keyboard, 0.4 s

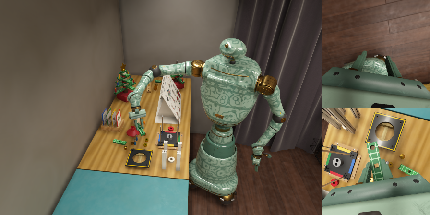R -145 1024 1253, 17 90 -40, -91 0 -40, 28. L 777 1458 1283, 19 98 -7, -52 4 -86, 54. Base. Camera 1954, 0 56 83, 100 0 0

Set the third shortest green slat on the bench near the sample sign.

R> s1 x28 B -29 -17 -3.3
